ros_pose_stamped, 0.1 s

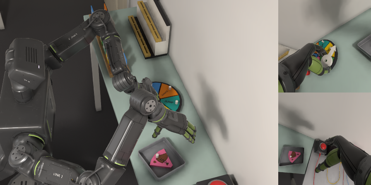R 534 -218 322, 0 0 -100, 100 0 0, 96, tips 15 -12 123, 21 106 124, 4 106 125, -13 107 122, -28 104 102. L 481 93 83, -1 0 -100, -91 -41 1, 46, tips 15 -16 124, 24 -77 125, 7 -77 125, -10 -40 62, -21 -39 56. Camera 341 -1017 1478, 6 65 -76, 100 -7 2
right_pose: {position: {x: 0.5339, y: -0.2180, z: 0.3218}, orientation: {x: -0.707, y: -0.707, z: 0.001, w: 0.001}}
right_gripper: {position: 0.0960}
right_thumb: {thumb_x: 0.0150, thumb_y: -0.0120, thumb_z: 0.1231}
right_index: {index_x: 0.0211, index_y: 0.1056, index_z: 0.1242}
right_middle: {middle_x: 0.0039, middle_y: 0.1062, middle_z: 0.1253}
right_ring: {ring_x: -0.0126, ring_y: 0.1067, ring_z: 0.1216}
right_little: {little_x: -0.0282, little_y: 0.1043, little_z: 0.1022}
left_pose: {position: {x: 0.4806, y: 0.0931, z: 0.0833}, orientation: {x: 0.840, y: -0.543, z: -0.003, w: 0.003}}
left_gripper: {position: 0.0458}
left_thumb: {thumb_x: 0.0150, thumb_y: -0.0161, thumb_z: 0.1240}
left_index: {index_x: 0.0239, index_y: -0.0767, index_z: 0.1252}
left_middle: {middle_x: 0.0066, middle_y: -0.0770, middle_z: 0.1247}
left_ring: {ring_x: -0.0097, ring_y: -0.0400, ring_z: 0.0623}
left_little: {little_x: -0.0207, little_y: -0.0391, little_z: 0.0562}

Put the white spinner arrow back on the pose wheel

right_pose: {position: {x: 0.5342, y: -0.2175, z: 0.3217}, orientation: {x: -0.707, y: -0.707, z: 0.001, w: 0.000}}
left_pose: {position: {x: 0.5107, y: 0.1405, z: 0.0831}, orientation: {x: 0.905, y: -0.425, z: -0.006, w: 0.000}}
left_gripper: {position: 0.0309}
left_thumb: {thumb_x: 0.0156, thumb_y: -0.0257, thumb_z: 0.1226}
left_index: {index_x: 0.0231, index_y: -0.0700, index_z: 0.1242}
left_middle: {middle_x: 0.0066, middle_y: -0.0723, middle_z: 0.1237}
left_ring: {ring_x: -0.0097, ring_y: -0.0400, ring_z: 0.0593}
left_little: {little_x: -0.0199, little_y: -0.0390, little_z: 0.0542}
